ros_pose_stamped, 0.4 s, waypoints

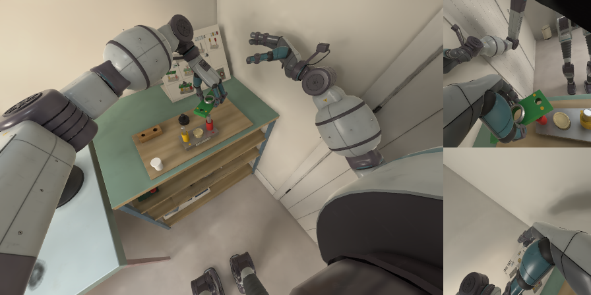R 680 -373 366, 56 83 -1, 83 -56 6, 119, tips 21 -14 152, 30 130 154, 6 130 155. L 693 -200 184, 1 -1 -100, 77 64 0, 50, tips 22 -22 153, 30 -93 155, 6 -93 155. Base. Camera 168 -28 653, 50 -22 -84, -40 -92 0
right_pose: {position: {x: 0.6799, y: -0.3732, z: 0.3656}, orientation: {x: -0.618, y: -0.352, z: -0.629, w: 0.313}}
right_gripper: {position: 0.1190}
right_thumb: {thumb_x: 0.0213, thumb_y: -0.0136, thumb_z: 0.1519}
right_index: {index_x: 0.0299, index_y: 0.1296, index_z: 0.1536}
right_middle: {middle_x: 0.0058, middle_y: 0.1302, middle_z: 0.1545}
left_pose: {position: {x: 0.6929, y: -0.2000, z: 0.1841}, orientation: {x: 0.423, y: 0.906, z: -0.001, w: 0.007}}
left_gripper: {position: 0.0503}
left_thumb: {thumb_x: 0.0216, thumb_y: -0.0224, thumb_z: 0.1531}
left_index: {index_x: 0.0305, index_y: -0.0927, index_z: 0.1545}
left_middle: {middle_x: 0.0064, middle_y: -0.0934, middle_z: 0.1546}
base: {forward: 0.0000, left: 0.0000, turn_left: 0.000}

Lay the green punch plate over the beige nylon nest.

right_pose: {position: {x: 0.6795, y: -0.3731, z: 0.3657}, orientation: {x: -0.618, y: -0.352, z: -0.629, w: 0.313}}
right_thumb: {thumb_x: 0.0212, thumb_y: -0.0135, thumb_z: 0.1519}
right_middle: {middle_x: 0.0057, middle_y: 0.1302, middle_z: 0.1545}
left_pose: {position: {x: 0.6536, y: -0.1241, z: 0.1655}, orientation: {x: 0.623, y: 0.782, z: -0.001, w: 0.001}}
left_gripper: {position: 0.0358}
left_thumb: {thumb_x: 0.0234, thumb_y: -0.0459, thumb_z: 0.1481}
left_index: {index_x: 0.0300, index_y: -0.0772, index_z: 0.1514}
left_middle: {middle_x: 0.0057, middle_y: -0.0846, middle_z: 0.1524}
base: {forward: 0.0001, left: 0.0000, turn_left: 0.000}
